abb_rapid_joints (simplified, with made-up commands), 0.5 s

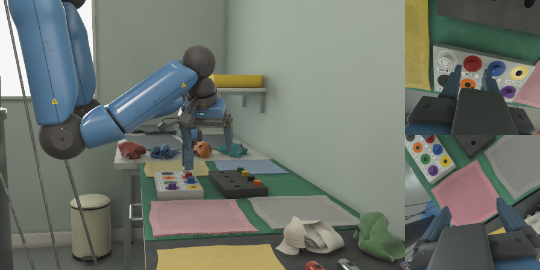R joints -4 0 125 26 -109 -49, 444 -99 1004, 20 42 -88, 90 -43 0, 94. L joints 5 2 104 0 -105 -4, 444 245 875, 0 0 -100, 1 -100 0, 44. Torso joints 748. Base. Camera 246 -1070 1181, 18 97 -15, 98 -18 1
T_ROB_R: MoveAbsJ [-3.9,0.3,124.7,25.6,-108.6,-49.0], v10, fine, tool0;
T_ROB_R: g_MoveTo 94.0;
T_ROB_L: MoveAbsJ [4.6,1.7,103.6,0.1,-105.1,-4.3], v10, fine, tool0;
T_ROB_L: g_MoveTo 43.7;
Set_torso [747.9];
Set_base [0.0,0.0,0.0];

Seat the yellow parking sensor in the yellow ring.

T_ROB_L: MoveAbsJ [3.6,11.6,91.3,0.1,-102.7,-3.2], v150, fine, tool0;
Set_base [0.1,0.1,0.0];
